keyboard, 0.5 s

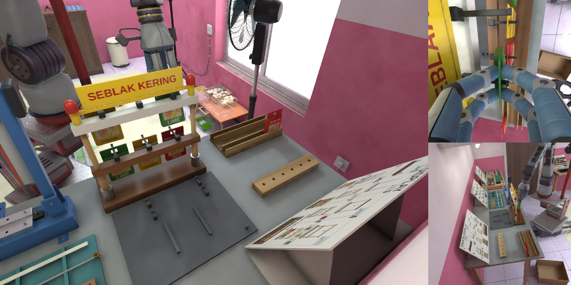R -126 280 571, 13 97 -22, -50 25 83, 0, tips 18 -6 146, 18 7 146, -18 7 147, -18 -7 146. Base. Camera 572, 1 64 77, 100 -1 0

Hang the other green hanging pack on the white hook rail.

> d1 f1 s3 k2 l1 thumb 0 -6 3 index 0 9 5 middle 0 10 6 ring 0 -10 6
